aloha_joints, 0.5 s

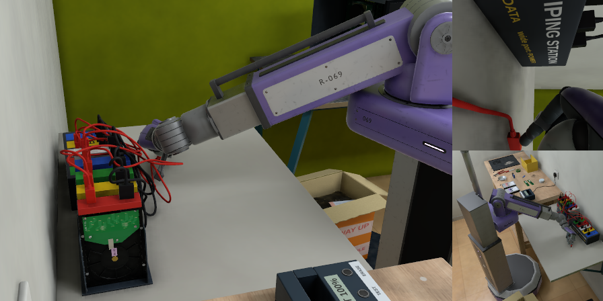R joints 41 63 71 -75 -57 53, 352 -502 24, -62 -41 -67, 42 -89 16, 0, tips 15 35 122, 16 60 122, 6 36 87, -9 31 78, -18 32 70. Torso joints 705. Base. Camera 914 566 604, -52 -74 -43, -82 57 2
[0.721, 1.097, 0.071, -1.308, -0.989, 0.922, 0.00, 0.015, 0.035, 0.122, 0.016, 0.060, 0.122, 0.006, 0.036, 0.087, -0.009, 0.031, 0.078, -0.018, 0.032, 0.070, 0.705, 0.000, 0.000, 0.000]

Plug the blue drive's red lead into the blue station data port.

[0.722, 1.091, 0.072, -1.311, -0.986, 0.928, 0.00, 0.015, 0.035, 0.122, 0.016, 0.060, 0.121, 0.006, 0.036, 0.087, -0.009, 0.031, 0.078, -0.017, 0.032, 0.070, 0.705, 0.000, 0.000, 0.000]
